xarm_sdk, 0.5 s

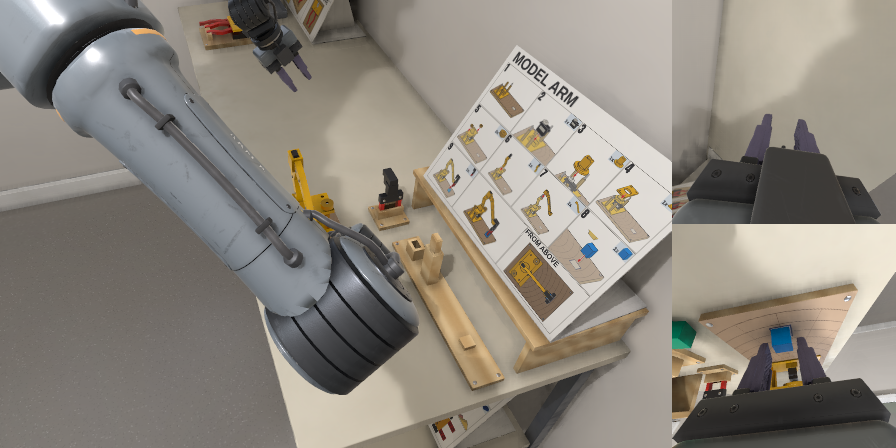R 301 -98 44, 0 58 -82, -100 -1 0, 37. L 389 401 160, 48 3 -88, -85 -21 -47, 34. Base. Camera 140 -680 793, 21 67 -71, 95 -30 1
right.set_servo_cartesian([301.2, -97.8, 44.3, -179.9, 35.2, -89.4])
right.set_gripper_position(333)
left.set_servo_cartesian([389.3, 400.9, 159.6, -151.6, -4.3, -78.3])
left.set_gripper_position(308)
base.move(0.0, 0.0, 0.0)

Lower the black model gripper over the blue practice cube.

right.set_servo_cartesian([305.3, -121.8, 84.1, -179.9, 35.3, -89.4])
base.move(0.0, 0.1, 0.0)
